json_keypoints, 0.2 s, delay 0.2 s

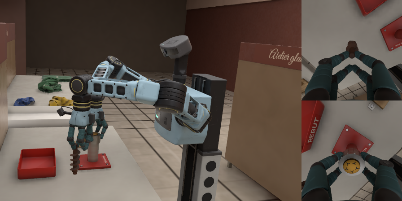R 439 -1 124, 0 0 -100, -86 -52 0, 36, tips 19 -26 130, 19 26 130, -19 27 131, -19 -26 130. L 524 229 176, 0 0 -100, -56 -83 0, 8, tips 19 12 131, 19 -12 131, -19 -4 130, -19 7 130. Base. Camera 653 1243 580, -34 -91 -22, -94 33 8
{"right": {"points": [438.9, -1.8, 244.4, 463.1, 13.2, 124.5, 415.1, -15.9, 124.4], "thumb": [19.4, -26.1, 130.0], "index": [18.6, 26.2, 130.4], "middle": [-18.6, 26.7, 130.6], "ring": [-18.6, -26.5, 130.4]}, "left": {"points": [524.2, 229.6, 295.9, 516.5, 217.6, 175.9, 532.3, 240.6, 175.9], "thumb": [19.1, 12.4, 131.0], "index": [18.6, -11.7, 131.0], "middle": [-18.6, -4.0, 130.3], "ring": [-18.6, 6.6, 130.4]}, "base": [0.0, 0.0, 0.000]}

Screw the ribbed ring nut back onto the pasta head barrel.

{"right": {"points": [439.0, -1.5, 244.8, 457.5, -10.1, 124.8, 420.2, 7.5, 124.8], "thumb": [18.8, -0.1, 119.3], "index": [18.6, -11.8, 111.0], "middle": [-18.6, -13.0, 110.7], "ring": [-18.6, 12.1, 111.1]}, "left": {"points": [523.6, 229.8, 296.9, 518.4, 220.9, 176.9, 529.7, 237.4, 176.9], "thumb": [18.5, -0.5, 125.2], "index": [17.6, 9.2, 120.1], "middle": [-18.6, 13.7, 120.6], "ring": [-18.6, -10.8, 120.9]}}
